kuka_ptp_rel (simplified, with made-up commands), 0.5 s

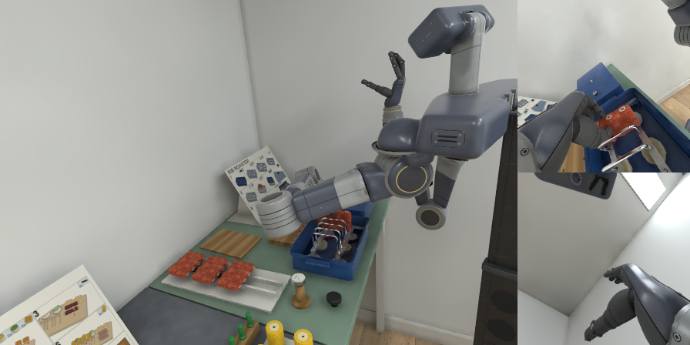R joints -35 18 25 133 -8 25 12, 334 -155 630, 66 13 74, -69 -27 67, 96, tips 15 -12 123, 21 106 124, 4 106 125, -13 107 122, -28 104 102. L joints 46 77 -100 104 93 -42 -21, 417 25 143, -4 -15 -99, -29 95 -13, 7, tips 15 -36 124, 14 -70 125, 7 -45 63, -10 -43 56, -22 -41 51. Torso joints 686. Base. Camera -214 872 694, 73 -60 -33, -66 -74 -13

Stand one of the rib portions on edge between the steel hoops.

R: PTP_REL {A1 0.15, A2 0.26, A3 -0.16, A4 0.01, A5 -0.21, A6 -0.26, A7 0.17}
L: PTP_REL {A1 0.00, A2 -0.51, A3 -0.96, A4 -0.36, A5 -0.36, A6 0.80, A7 -0.47}
L: GRIP(0.0)
L: SET_thumb({thumb_x -0.2, thumb_y 2.5, thumb_z 1.5})
L: SET_index({index_x -0.1, index_y -2.5, index_z 0.9})
SET_torso({t1 -0.9})
